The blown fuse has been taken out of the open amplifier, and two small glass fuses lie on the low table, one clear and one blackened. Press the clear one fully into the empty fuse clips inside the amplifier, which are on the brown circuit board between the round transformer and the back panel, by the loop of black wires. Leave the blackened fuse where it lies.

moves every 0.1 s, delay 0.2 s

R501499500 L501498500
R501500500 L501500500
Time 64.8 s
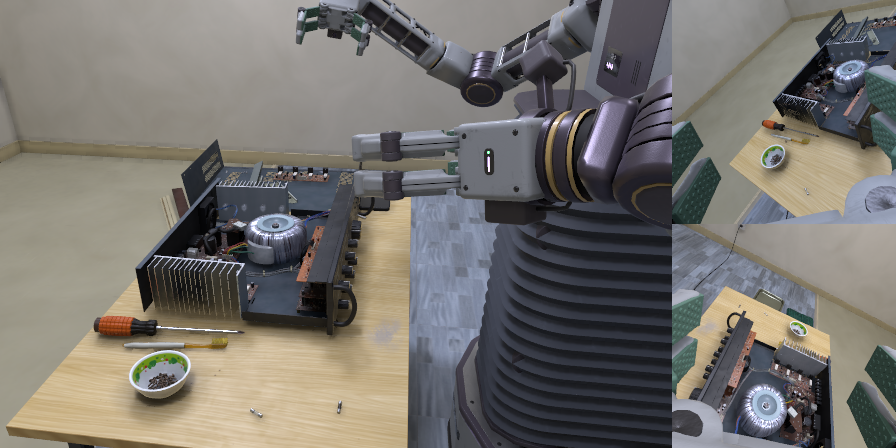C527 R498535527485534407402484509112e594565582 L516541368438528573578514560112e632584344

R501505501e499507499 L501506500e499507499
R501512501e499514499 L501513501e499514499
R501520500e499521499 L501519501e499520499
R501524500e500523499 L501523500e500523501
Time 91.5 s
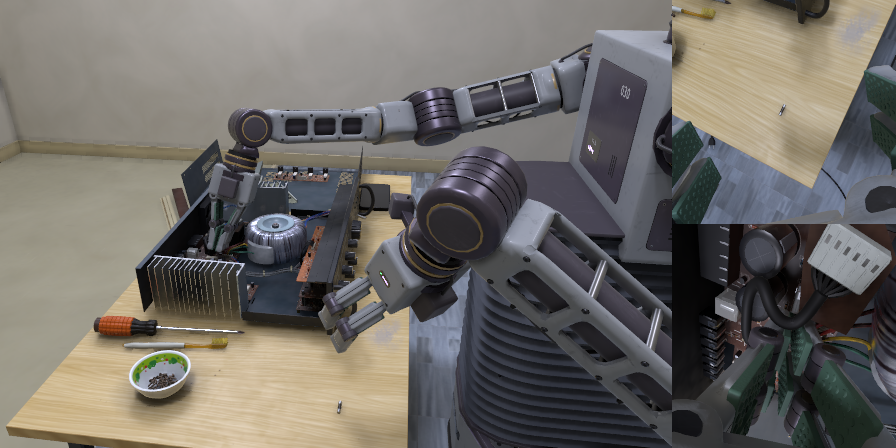C527 R443625482472591470596524483004e555575533 L512594380472584547585500553112e608600326

R501499501500500500510
R501498501500500500503
hold
R501499501
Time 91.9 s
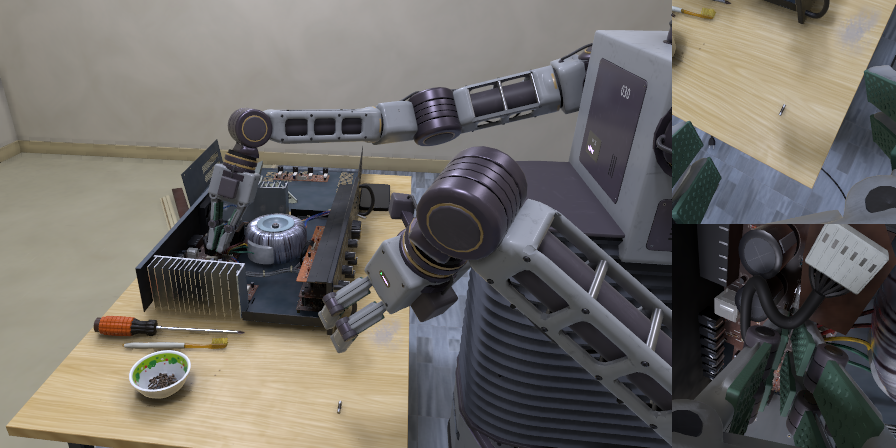C527 R443625482472591470596524484011e555575532 L512594380472584547585500553112e608600326

hold
hold
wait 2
R502499500501496501495
R503499500502492501500
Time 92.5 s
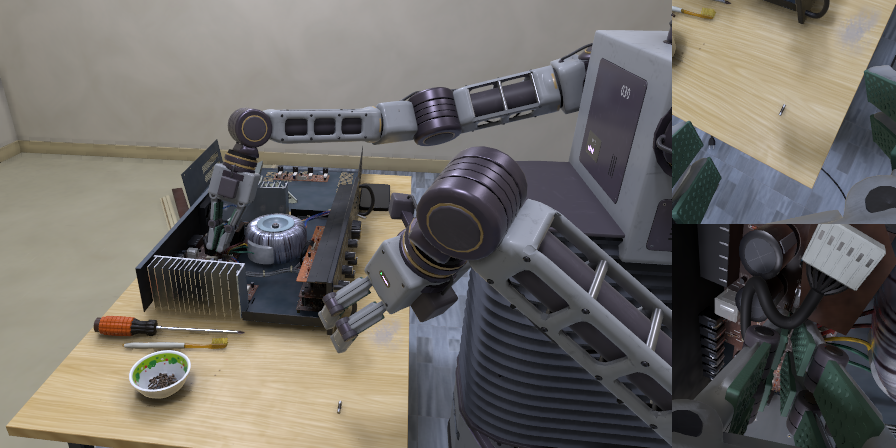C527 R443625482472591470596524483007e555575532 L512594380472584547585500553112e608600326

R503498500503488501495
R503497500504485502500
R502498499506483503500
R502500498507483504500
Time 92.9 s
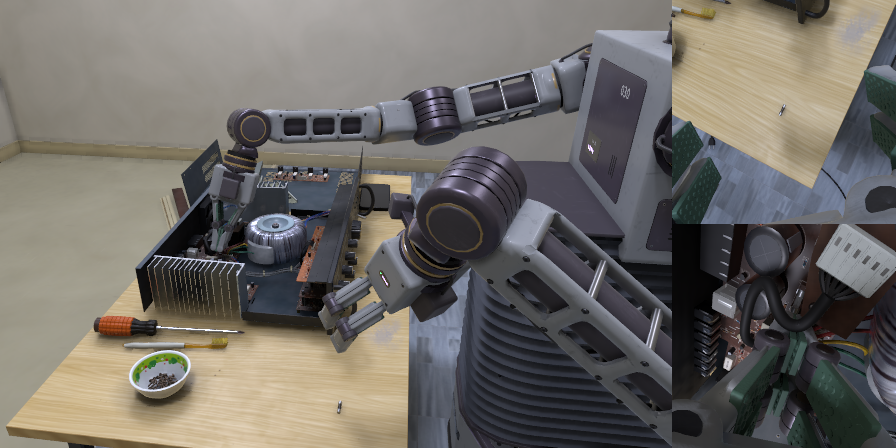C527 R444625482475592470597525497000e554573530 L512594380472584547585500553112e608600326

R502499499507484505500
R502499501507484505500
R502500502506485505500
R502501501506485506500
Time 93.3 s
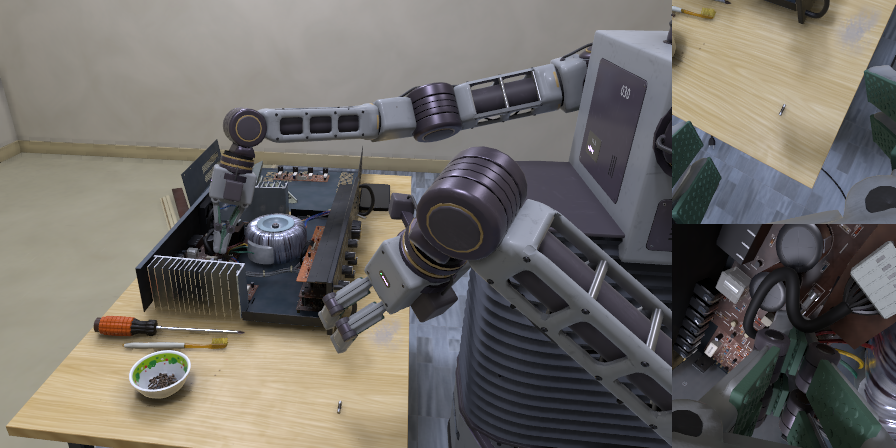C527 R444625481477593473593530523000e554571528 L512594380472584547585500553112e608600326

R503501502504489505500e499500505
R503500502502493503500
hold
hold
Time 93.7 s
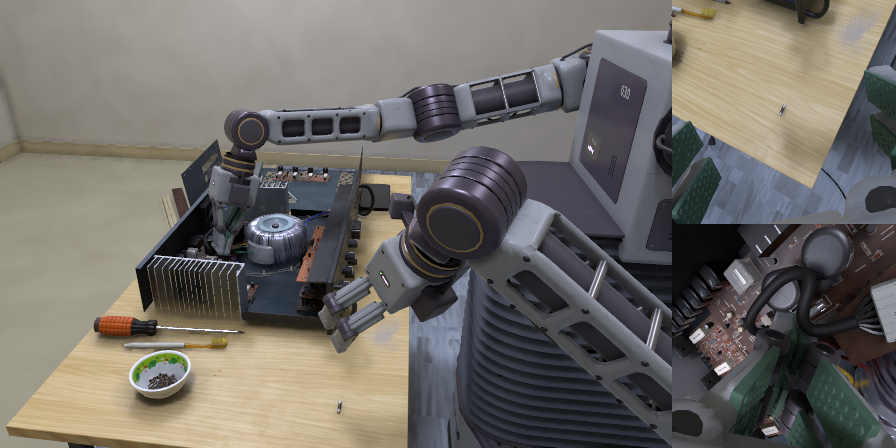C527 R444626482475594475584533542000e554572530 L512594380472584547585500553112e608600326

hold
R501499500
R501500501
R501501501
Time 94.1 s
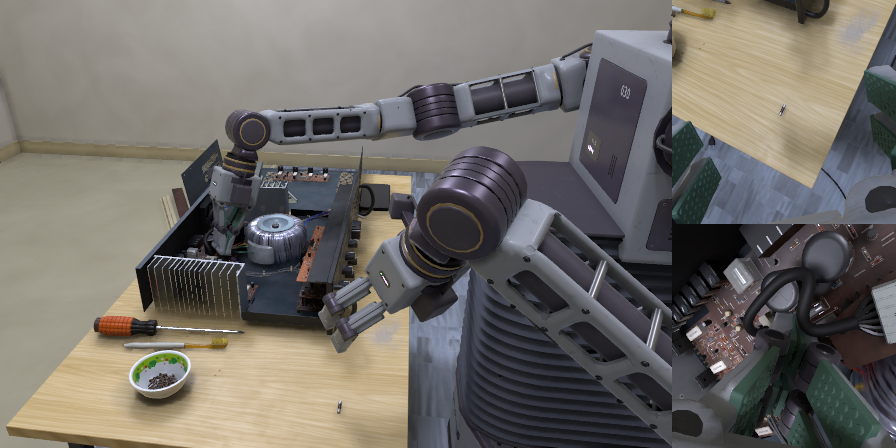C527 R444626482475594475584534543000e554572530 L512594380472584547585500553112e608600326

R501502501
R501503500
R501503500499499500500
R501504500
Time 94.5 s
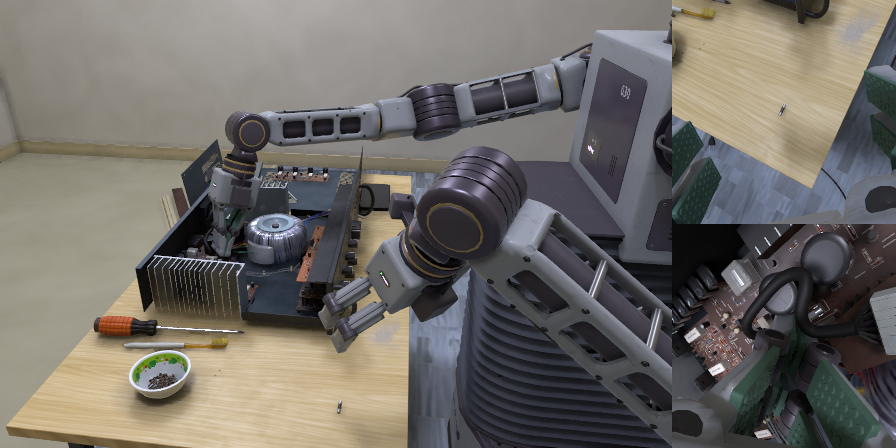C527 R444627482475594475584534543000e554572530 L512594380472584547585500553112e608600326

R501505501499500499500
hold
hold
hold
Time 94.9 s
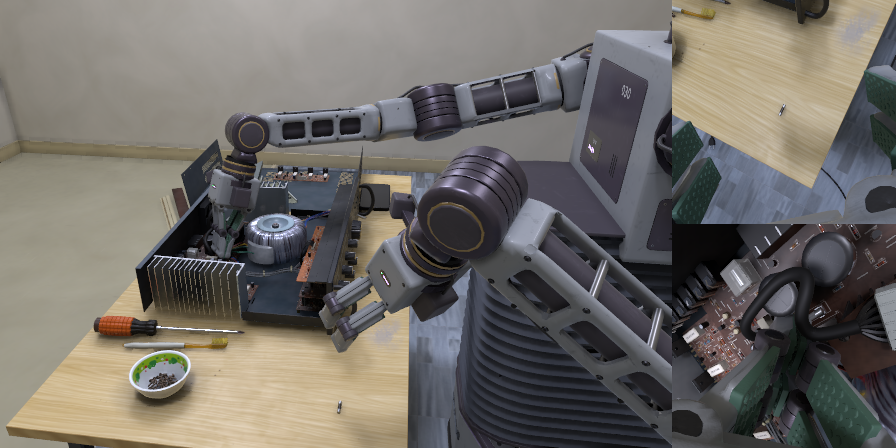C527 R444628482476594474584534544000e554572528 L512594380472584547585500553112e608600326

R501506501
R501508501
R501511502
R501514502498499499500
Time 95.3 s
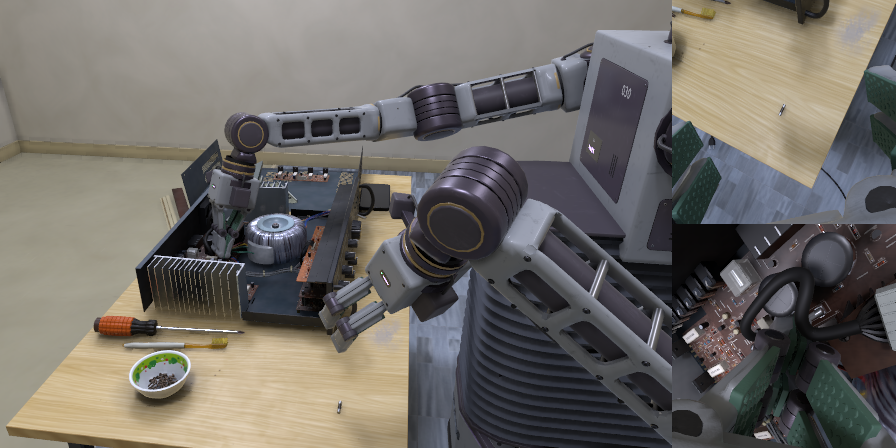C527 R444628482476594475584533543000e554571528 L512594380472584547585500553112e608600326

R501516502
R501518502
hold
hold
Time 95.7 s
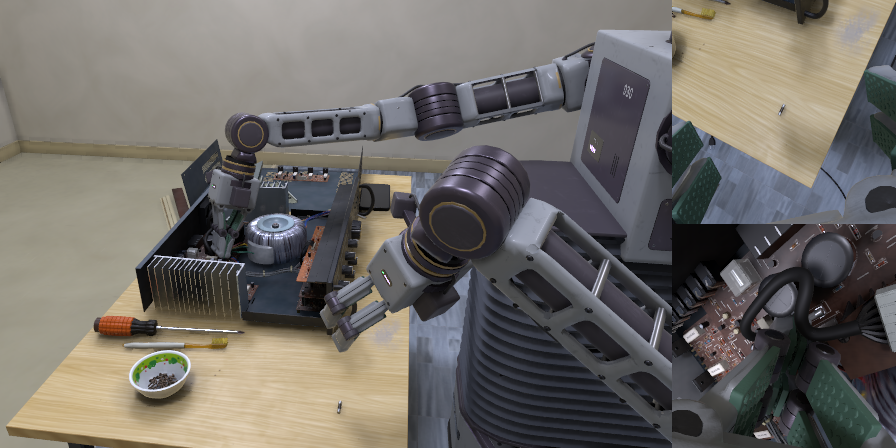C527 R444628482476593474583534544000e554571527 L513594380471584547585500553112e608600326

R501520502
R501521502
R501524503498499498500
R501526503497499498500
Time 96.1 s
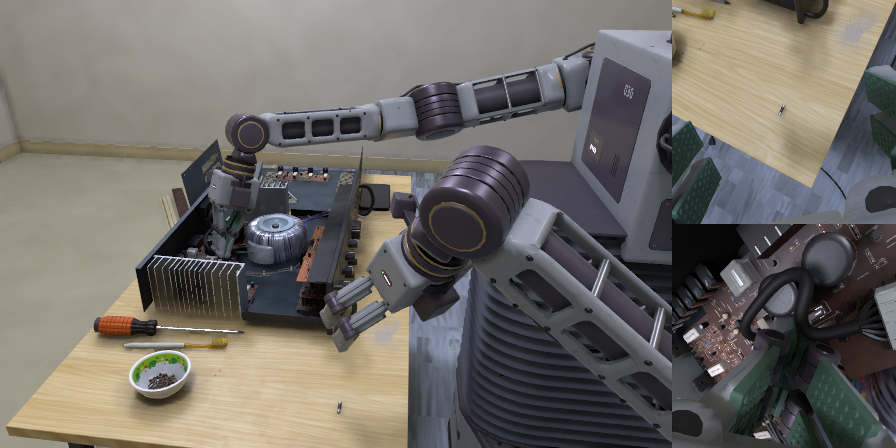C527 R444628482475593474583534544000e554571527 L513594380471584547585500553112e608600326

R501528503
R501529503
hold
hold
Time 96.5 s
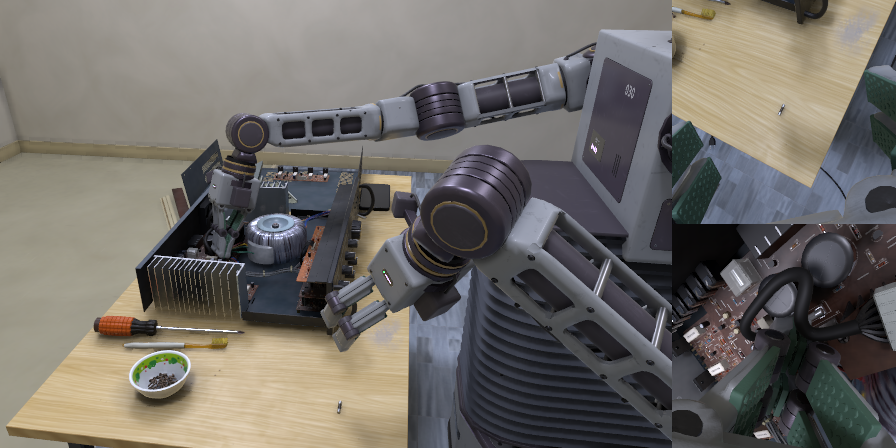C527 R444628482475593473583534544000e554571527 L513593380471584547585500553112e608600326

R501525503
R501519502499500498500
R501512501
R501506501500500499500
R501501501500500500500
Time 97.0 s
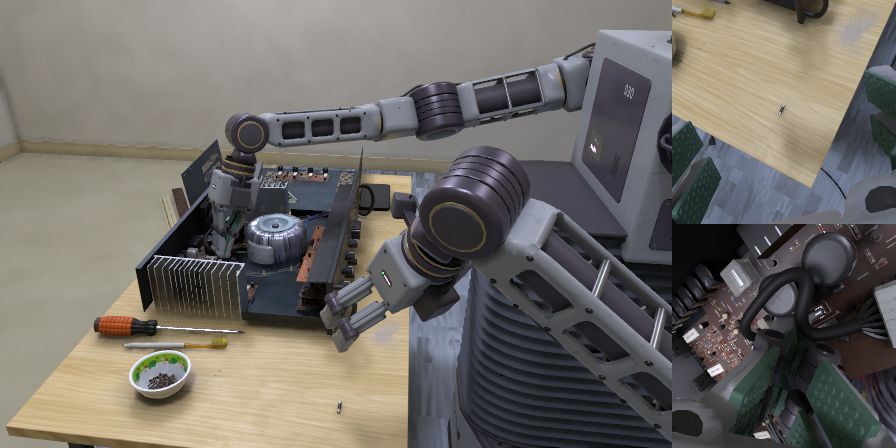C527 R444628482476594475583534544000e554571527 L512594380471584547585500553112e608600326

R502497500
R502495500499500501500
R502494500
R502494501 L502498500
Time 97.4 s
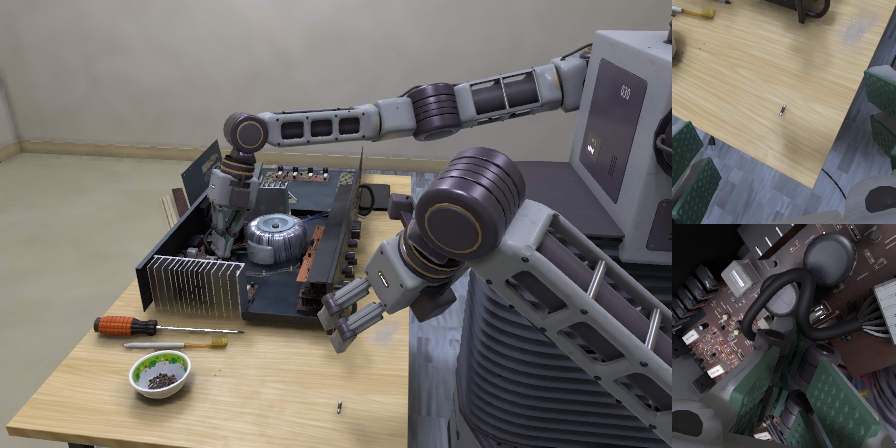C527 R444627482476594476584533544000e554572528 L512594380472584547585499553112e608600326

R502496501
hold
hold
hold
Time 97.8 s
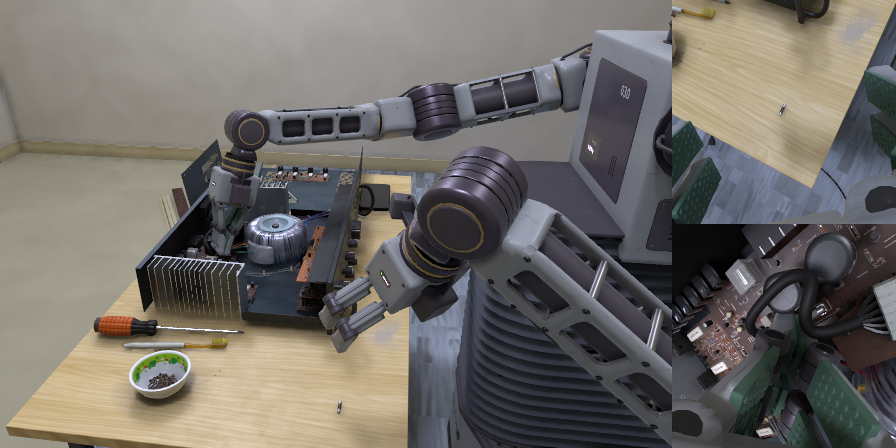C527 R444626482475594475583533544000e554572529 L512594380472584547585500553112e608601326

R502499501500504498500
R502499501500508496500
R502499502500511495500
R502499502500513494500
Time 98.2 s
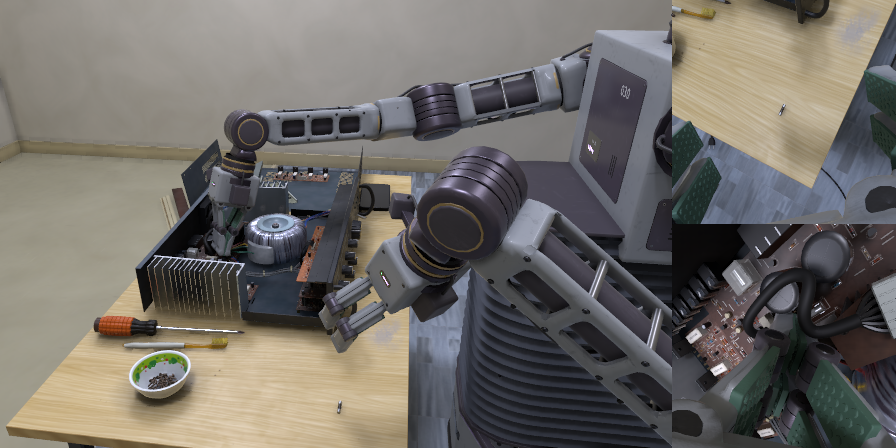C527 R444627482477594476587531539000e554571528 L512594380472584547585500553112e608600326

R502499502500512495500
R502498501500509496500
R502499502500505497500
R502498501500502499500
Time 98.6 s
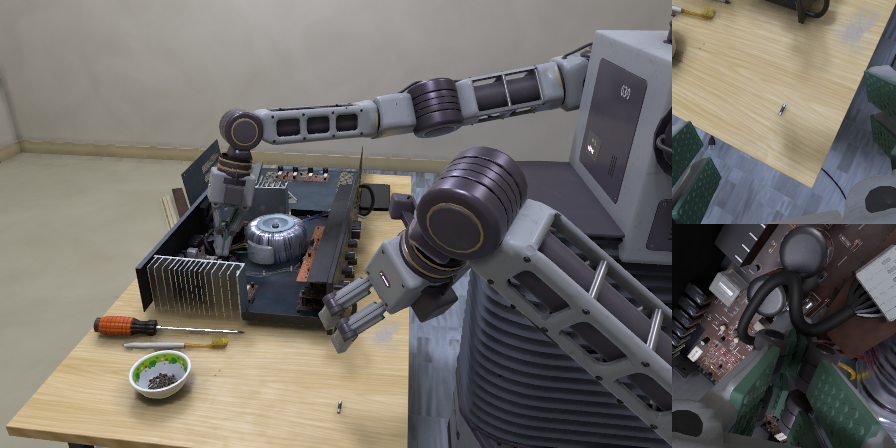C527 R444627482480596480594524524000e553567522 L512594380472584547585500553112e608600326

hold
R503498501
hold
hold
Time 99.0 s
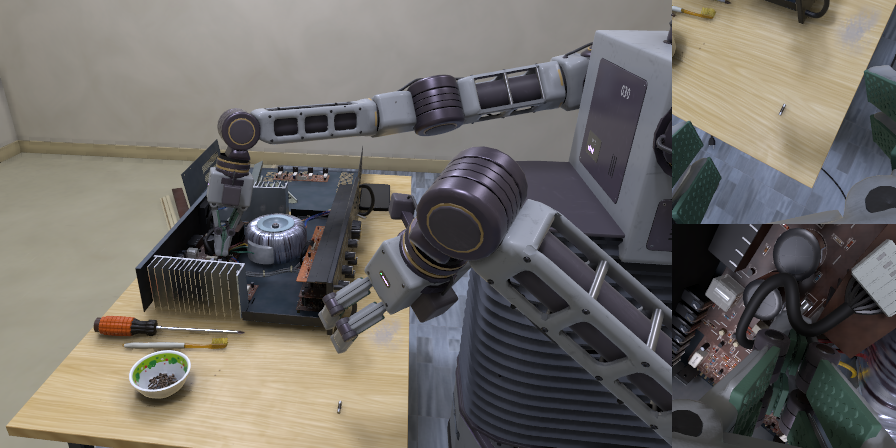C527 R444627482481596480595523522000e553566520 L512594380472584547585500553112e608600326

hold
hold
R503498501
R504498501
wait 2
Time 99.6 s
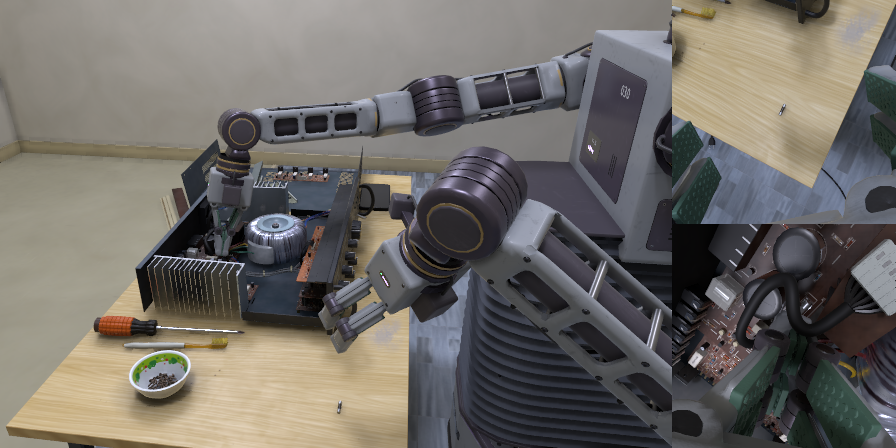C527 R444627482481596480595523523000e553567521 L512594380472584547585500553112e608600326

hold
R502499501
R502500501
R502502501
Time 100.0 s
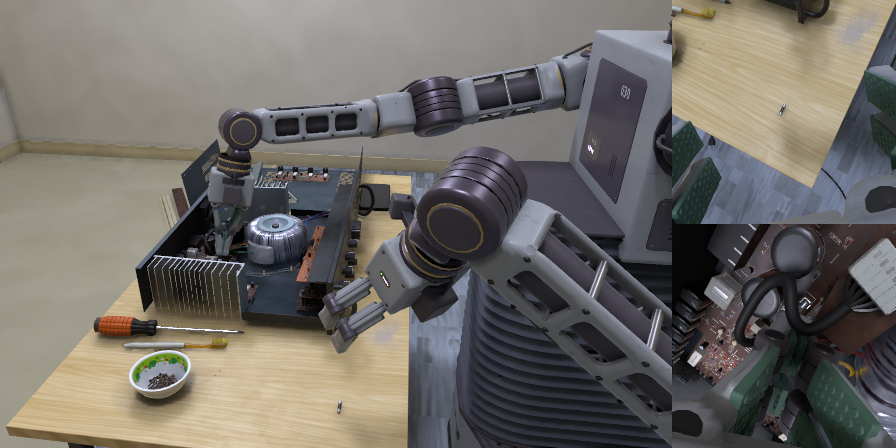C527 R444627482481596480595523523000e553567521 L512594380472584547585500553112e608600326

R503504502
R503507502
R503510502499500500500
R503513502499500499500
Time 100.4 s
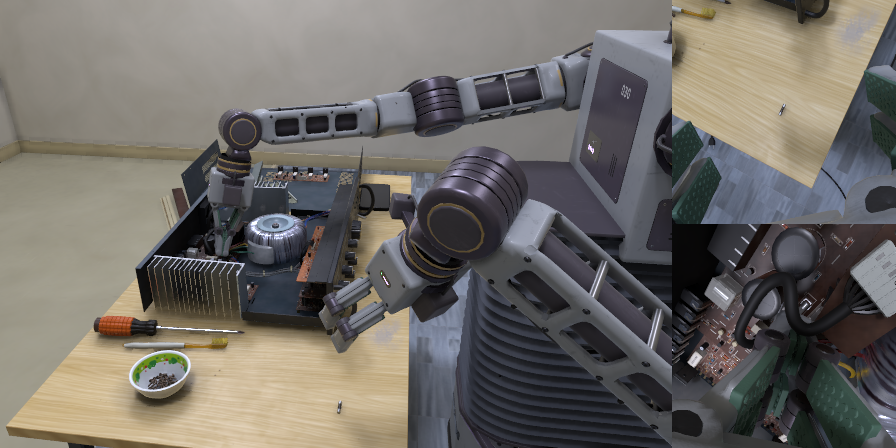C527 R444627482480596480594524523000e553567521 L512594380472584547585500553112e608600326

R504516503498500499500
R504519503
R504522503499500498500
R504525503499500498500
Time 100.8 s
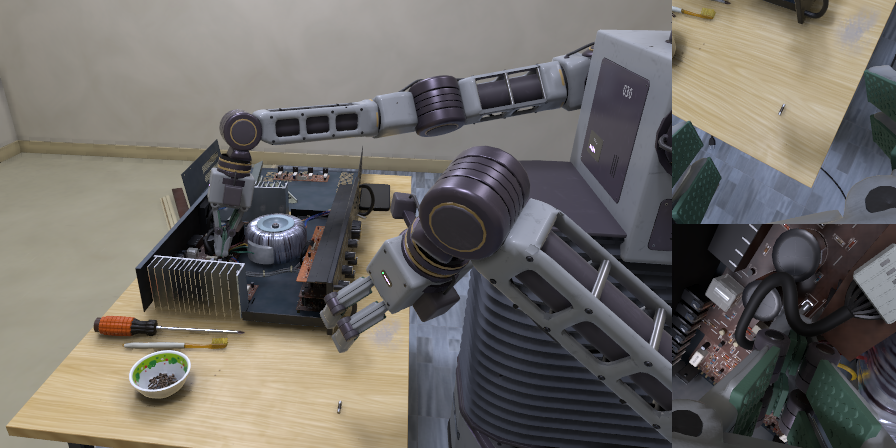C527 R444627482480595478594525522000e553567520 L513594380471584547585500553112e608600326

R504527503499500498500
R504527504
hold
hold
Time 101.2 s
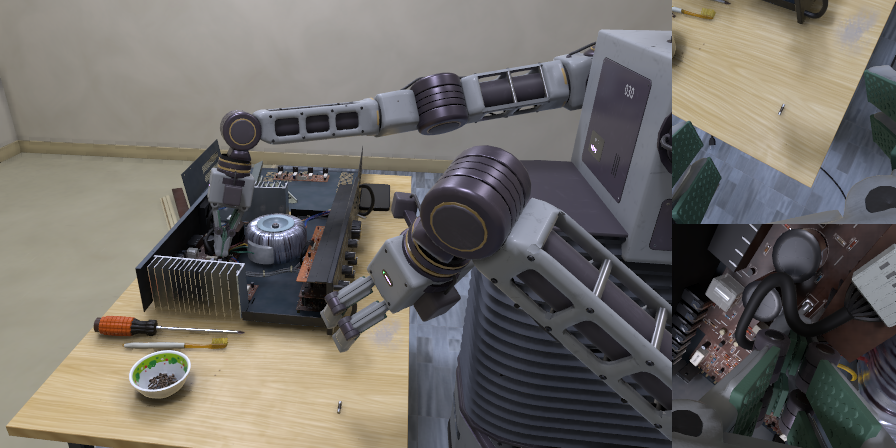C527 R444627482480595477594525523000e553565518 L513594380471584547585500553112e608600326

hold
R504524503
R504521503
R504517502501500499500
R504512502 L500499501
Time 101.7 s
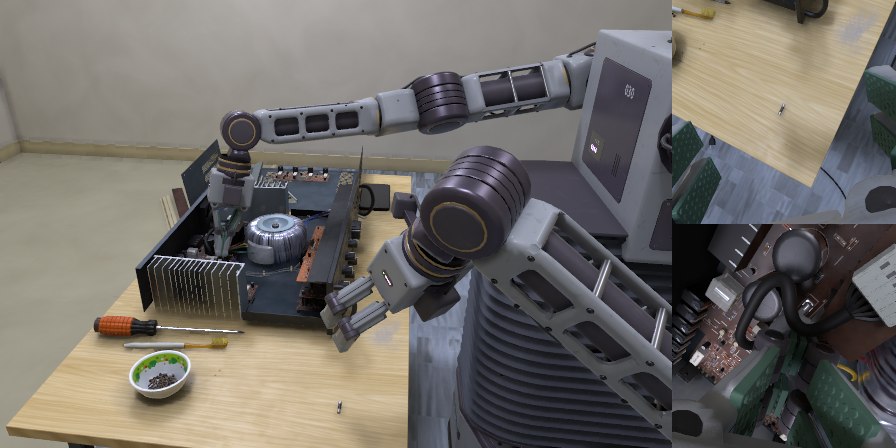C527 R444627482480595477594525523000e553565517 L513594380471584547585500553112e608600326

R504508502502501499500
R504503501
R504500501502500500500
R504497500501499501500
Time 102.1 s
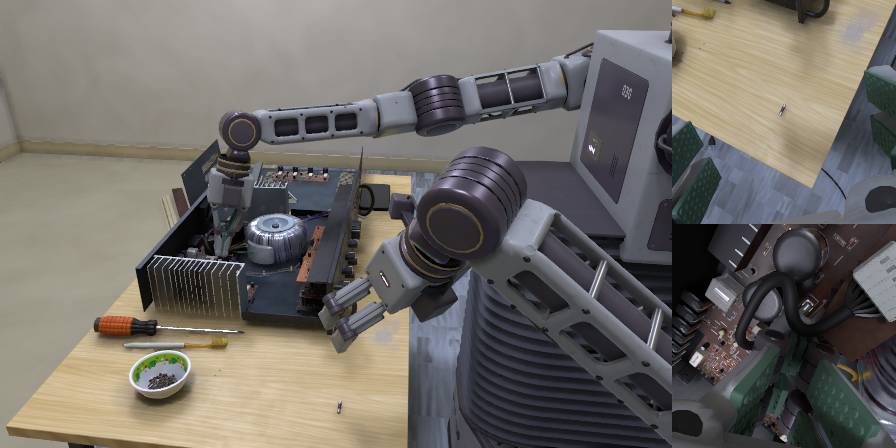C527 R444627482481596479595524522000e553566519 L512594380472584547585500553112e608600326

R503496500501495502500
R503495499501491502500
R502495499501487504500
R501497499501485505500
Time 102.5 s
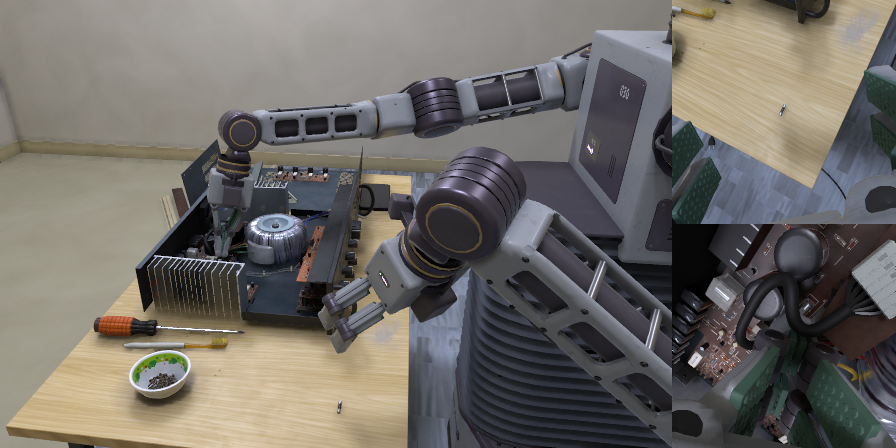C527 R444627482480596480593525527000e553567521 L512594380472584547585500553112e608601326

R500499500500487504500
R501500499500491502500
R502501500500496501500
R502502501
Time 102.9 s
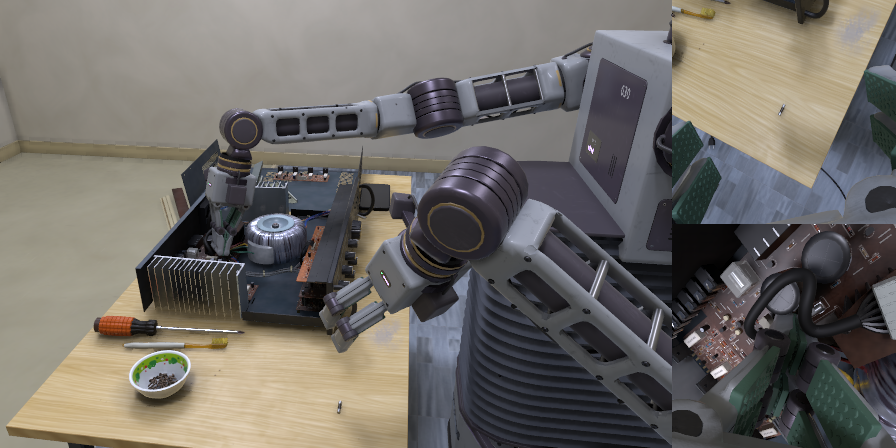C527 R444627482479595477585529544000e553567522 L512594380472584547585500553112e608600326

R502503502
R503503501
R503504501499500500500
R503504501
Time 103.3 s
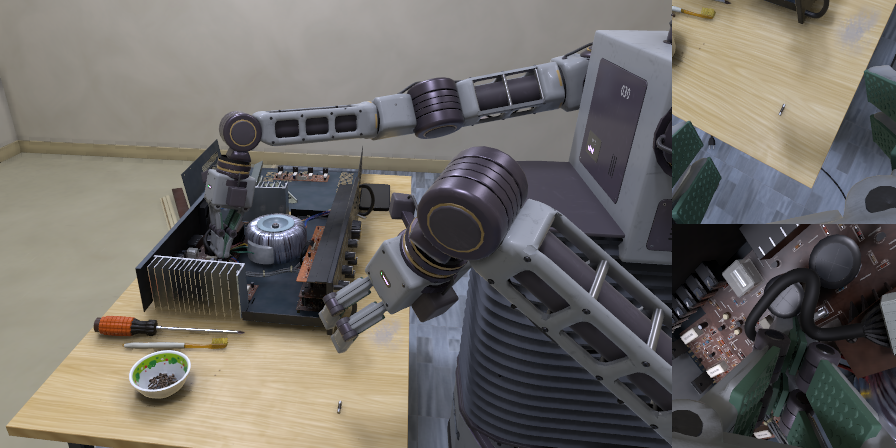C527 R444628481479595476584530546000e553568521 L512594380472584547585500553112e608600326

hold
hold
hold
hold
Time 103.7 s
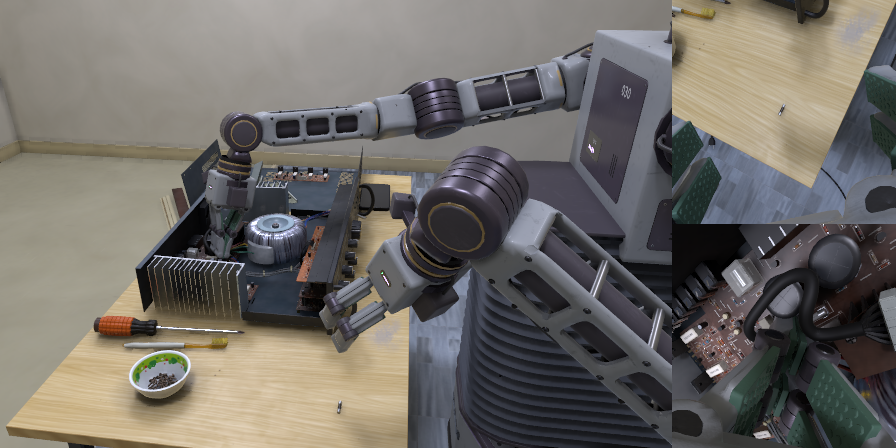C527 R444628481479595476584530546000e553568522 L512594380472584547585500553112e608600326

R502502501
R502499501
R503497501500502499500
R503494501500505498500
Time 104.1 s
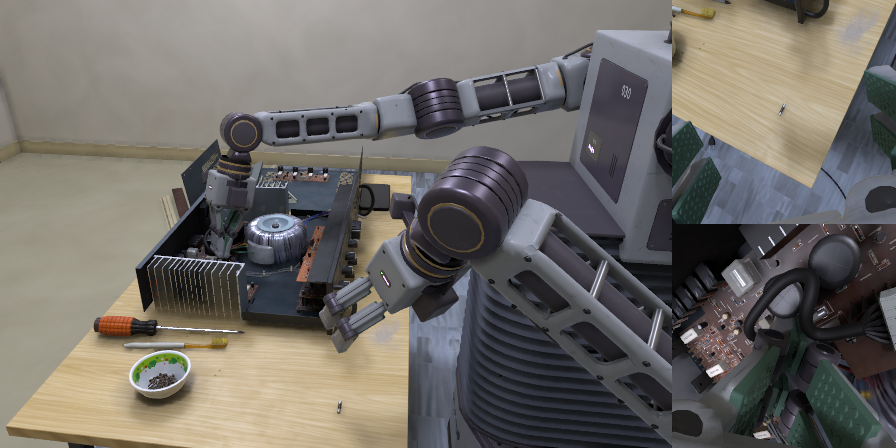C527 R444628481479595476584530546000e553568522 L512594380472584547585500553112e608600326

R503493501499509497500
R503494501498513496500
R504496502497515495500
R503497502496516495500
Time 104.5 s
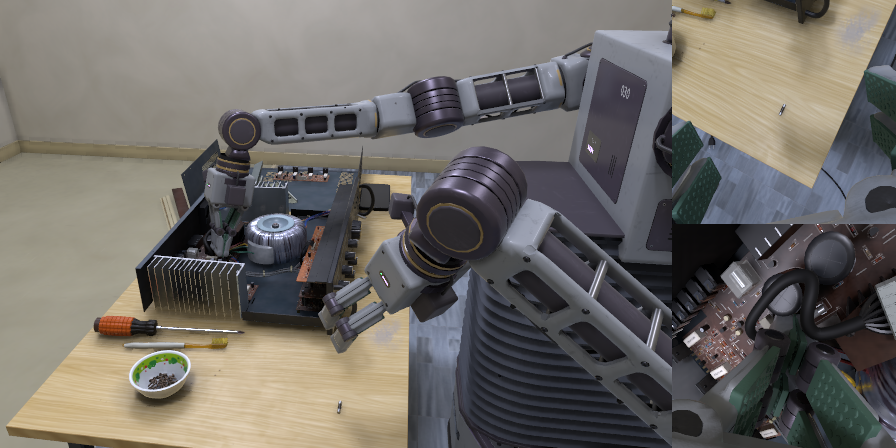C527 R444626482480595477589527537000e553566520 L512594380472584547585500553112e608600326

R502498502496517495500
R501499501496517496500
R501498501497515497500
R501499502497512497500
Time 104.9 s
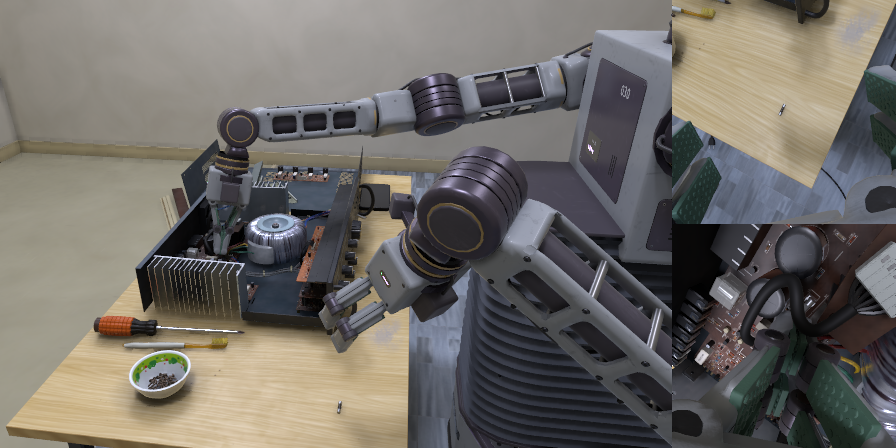C527 R444626482482596477596522517000e553565518 L512594380472584546585500553112e608600326

R502498501498507498500e501493492
hold
hold
hold
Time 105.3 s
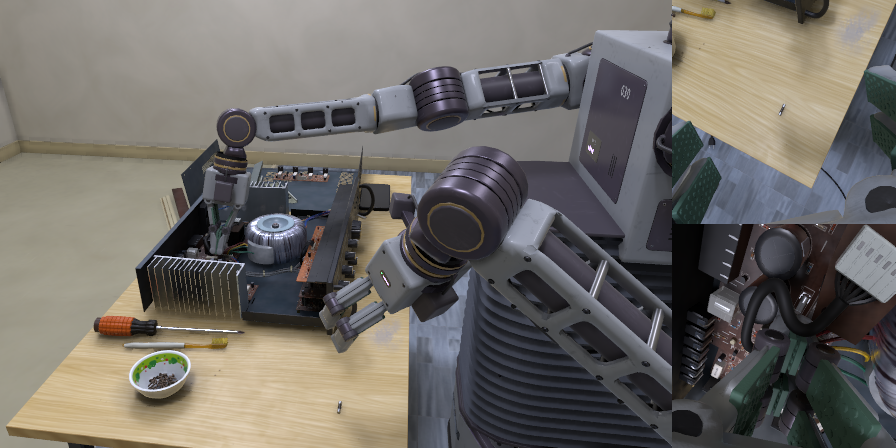C527 R443626482482595476598518499000e553561514 L512594380472584547585500553112e608601326

hold
hold
hold
hold
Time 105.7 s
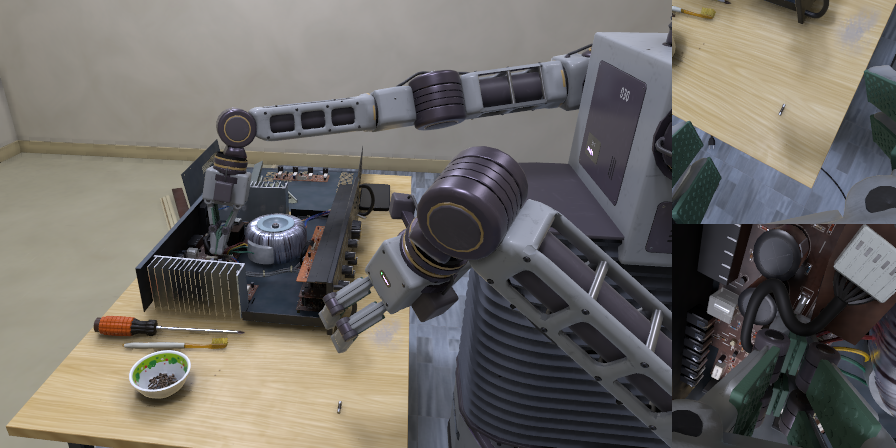C527 R443626482482595476598518499000e552562515 L512594380472584547585500553112e608601326

R504498502
hold
R504499501
hold
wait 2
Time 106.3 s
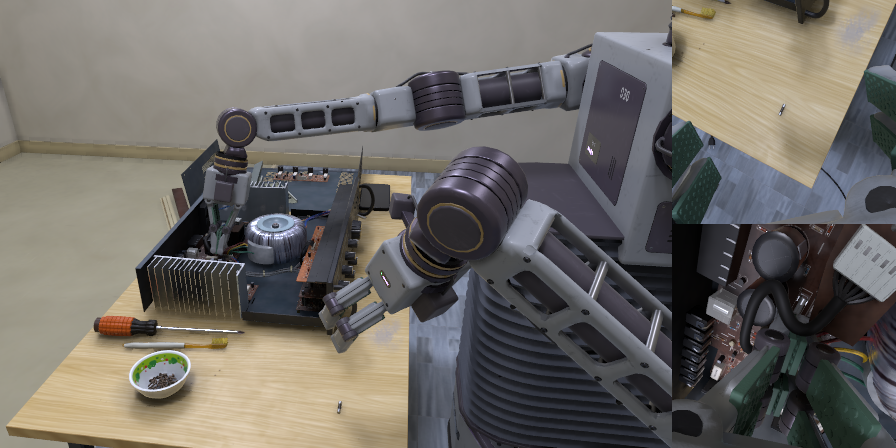C527 R443626482482595476598518499000e552563516 L512594380472584547585500553112e608601326

hold
hold
hold
hold
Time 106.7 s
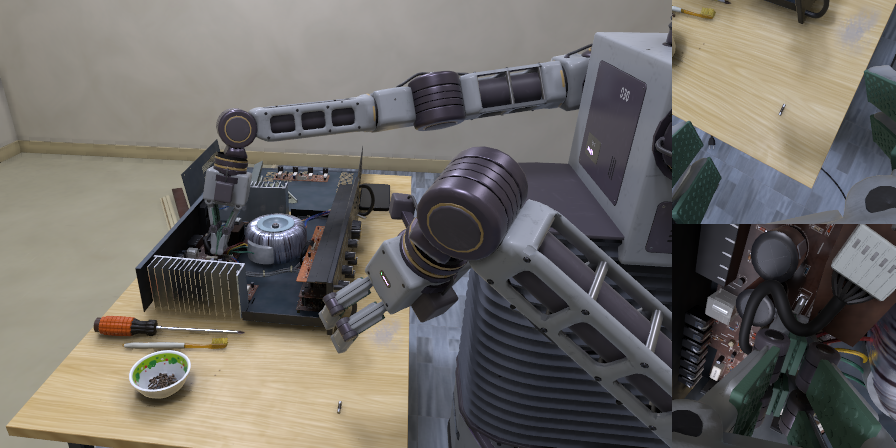C527 R443626482482595476598518499000e552563516 L512594380472584547585500553112e608601326

R504499501
R504500501
R503501502
R503502501
R504503501
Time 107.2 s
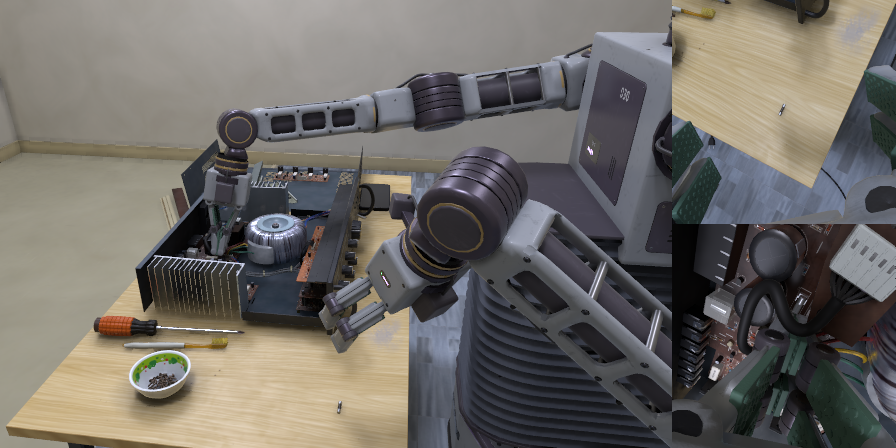C527 R443627482482595476598518499000e552563517 L512594380472584547585500553112e608601326

R504505501
R504507502
R505509502
R505510502
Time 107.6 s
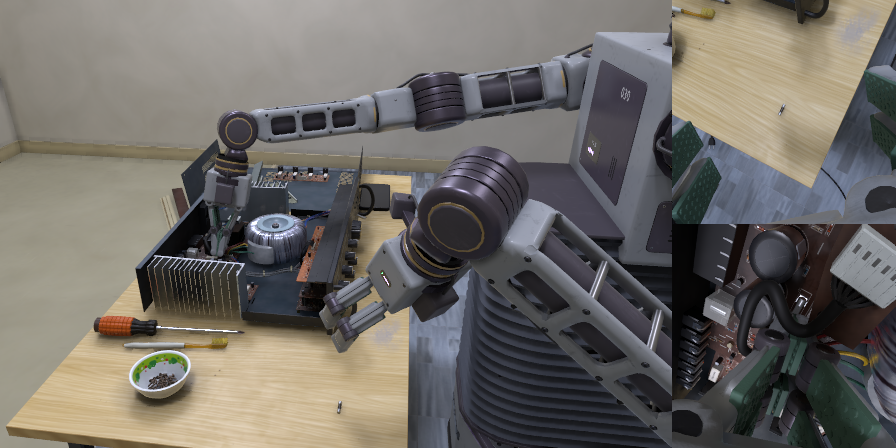C527 R443627482481595476598519499000e553563516 L512594380472584547585500553112e608601326

R505510502499500499500
hold
hold
hold
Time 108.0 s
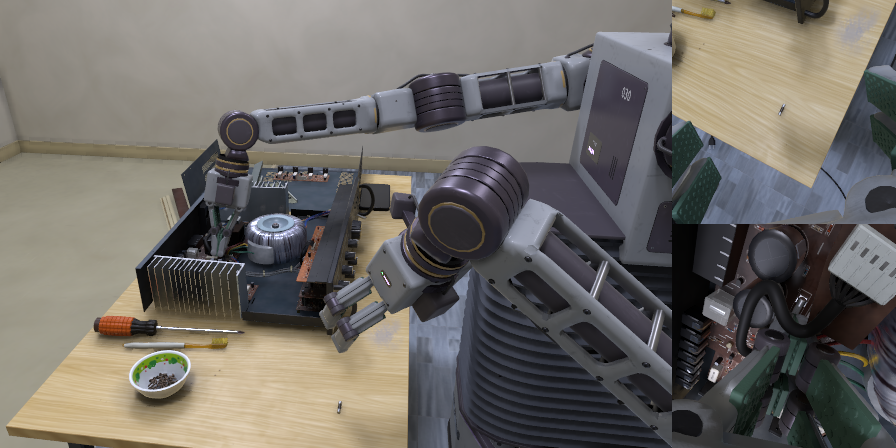C527 R443627482481595477598519499000e553564517 L512594380472584547585500553112e608601326

R505511502
R505513503
R505515503498500499500
R505518504
R506521504
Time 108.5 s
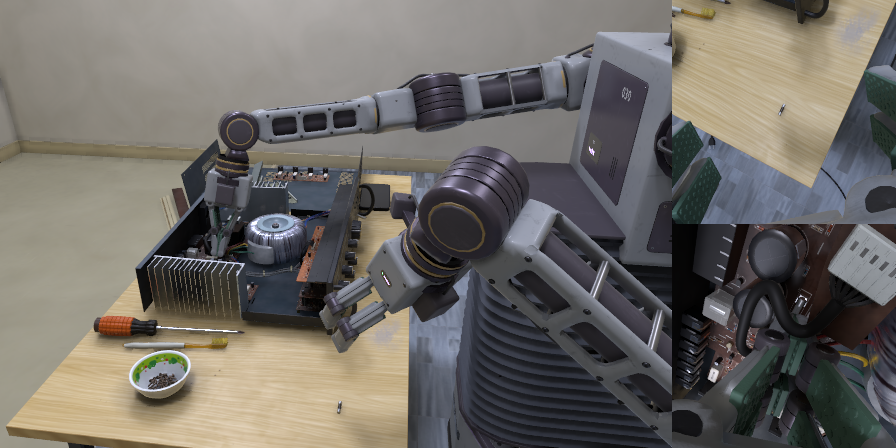C527 R443627482481595476598520499000e553564517 L513594380471584547585500553112e608601326

R506523504497500498500e503509497
R506525504
R506527504
hold
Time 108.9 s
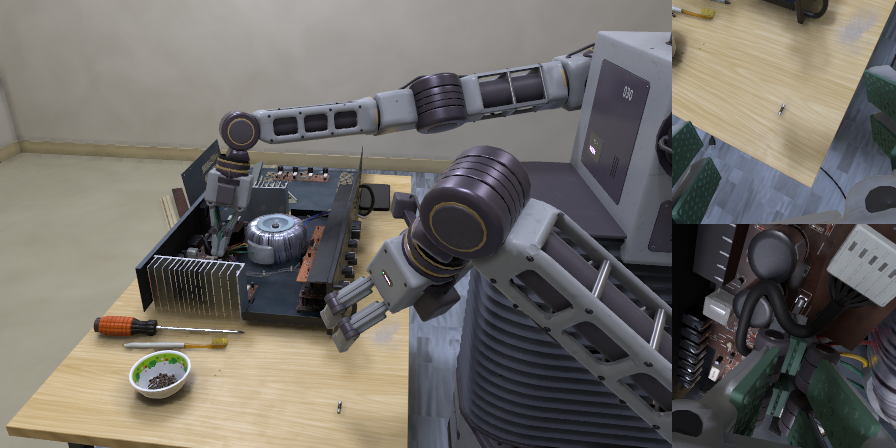C527 R443627482480595475598520499000e553564516 L513594380471584547585500553112e608600326

hold
hold
R506523504
R505519503499501498500
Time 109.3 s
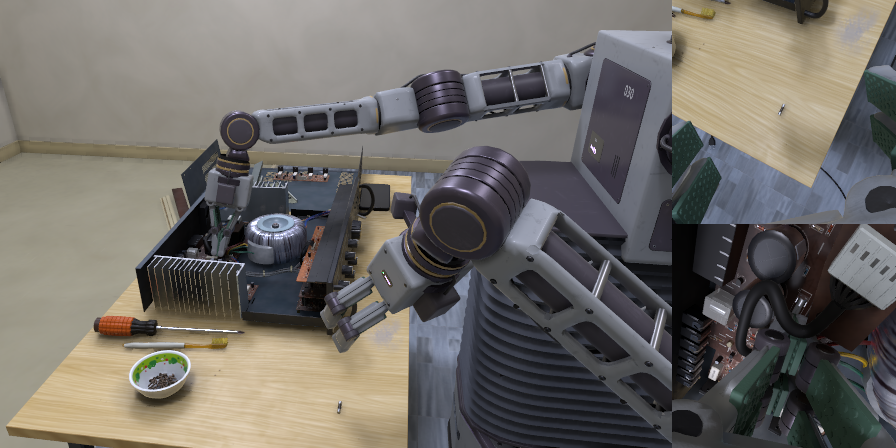C527 R443627482480595475598520499000e553563515 L513594380471584547585500553112e608600326

R505513503
R504507502499501499500
R504502501500501499500
R503497501
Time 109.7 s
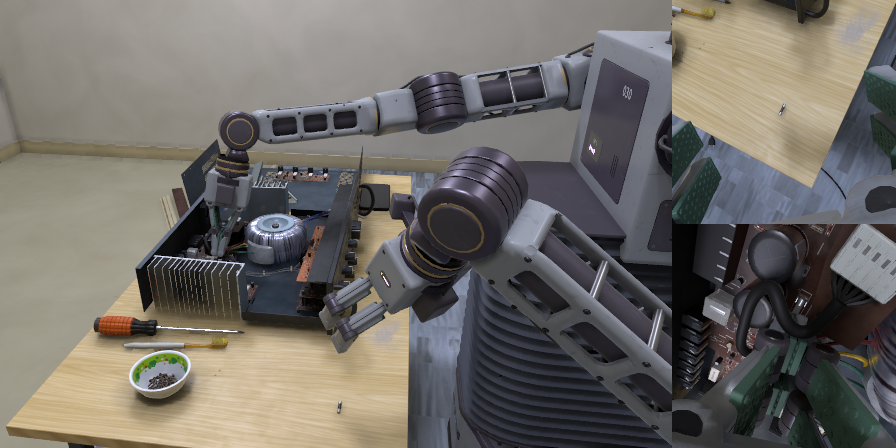C527 R443627482481595476598519499000e553564517 L512594380472584547585500553112e608600326

R504494500
R504493499499499500500
R504493499500498501500
R503494498
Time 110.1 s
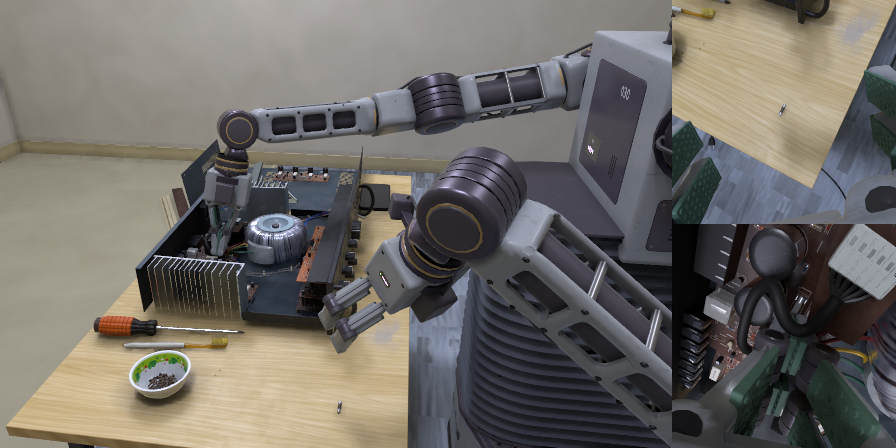C527 R444626482482595477598519499000e553565519 L512594380472584547585500553112e608601326

hold
hold
hold
R504495500
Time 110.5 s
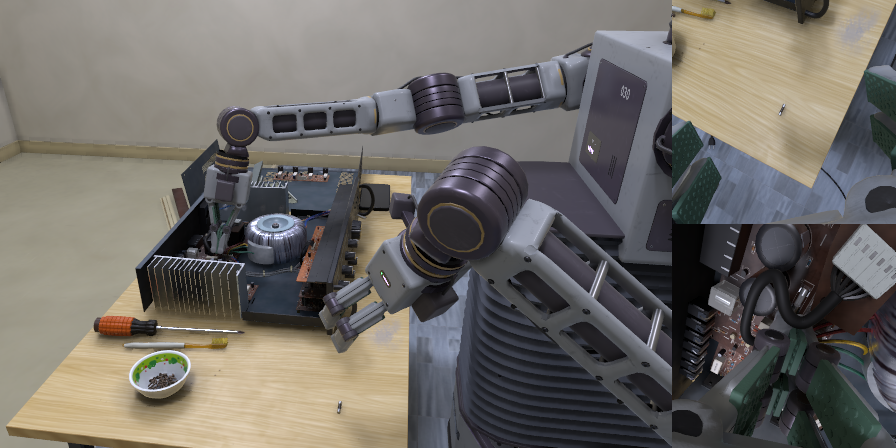C527 R444625481481595477598519500000e553565519 L512594380472584547585500553112e608601326

R504491498501500501500
R505484496501500502500
R507477495501500503500
R510470495502500503500
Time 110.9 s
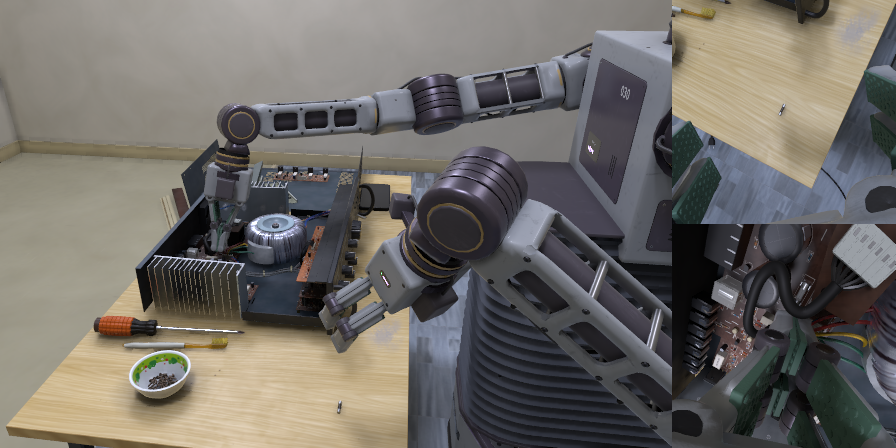C527 R444622480480595478598521500000e553566522 L512594380472584547585499553112e608601326

R513465494502501504500
R518463494502501504500
R522465497502501504500e502500526
R525468497502502504540
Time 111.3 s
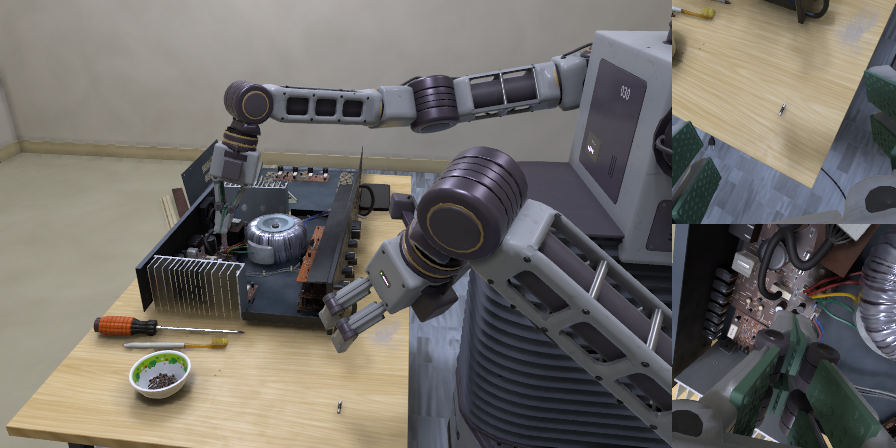C527 R448610477475595480597526500000e553568530 L512594380472584547585499553112e608601326

R529470497502502504540
R534471497502502503540
R538470498502502503540
R540470498502501503540
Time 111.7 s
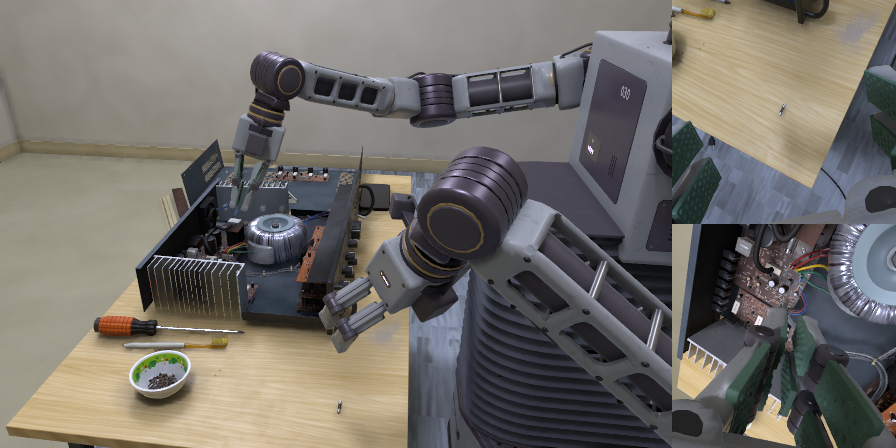C527 R461596476467593485594533498026e556569545 L512594380472584547585499553112e608601326

R541470497502501503540
R538472497502502503540
R530477498501502502530
R521484500501501501500
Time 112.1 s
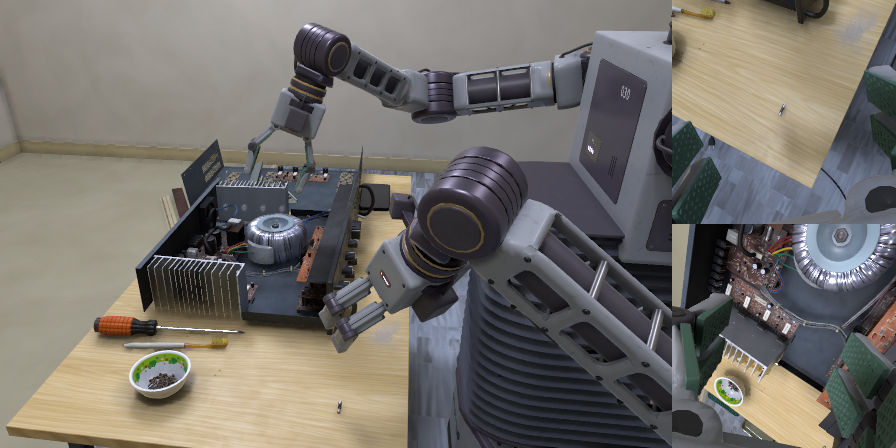C527 R475585474462592488592538497092e558569552 L512594380472584547585499553112e608601326

R510492500
R503497500
hold
hold
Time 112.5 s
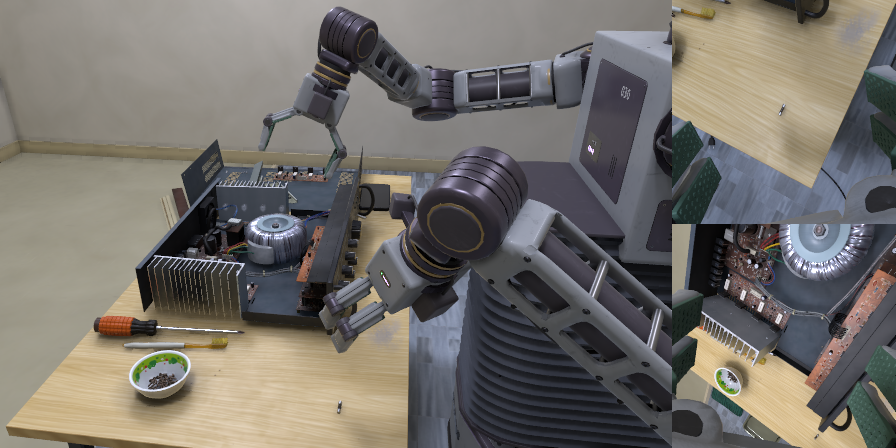C527 R482580474460591490592540496112e558569555 L512594380472584547585499553112e608601326

hold
hold
R500498500
R499498500
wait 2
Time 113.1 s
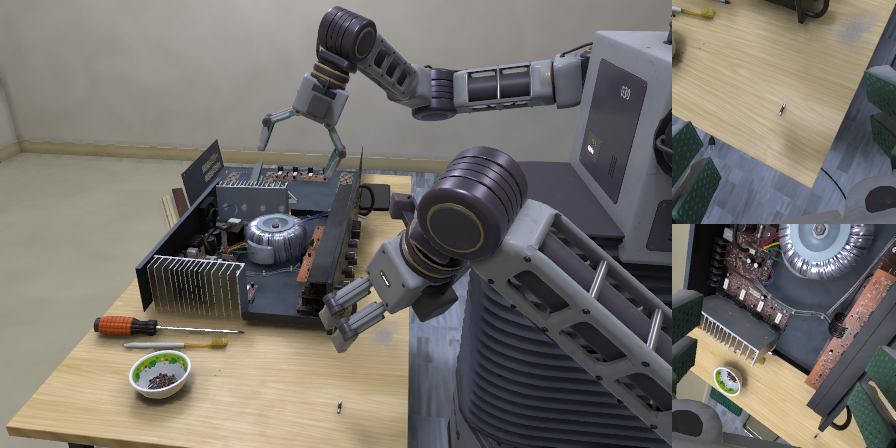C527 R482580474460591490592540496112e558568555 L512594380472584547585500553112e608601326

hold
hold
hold
hold
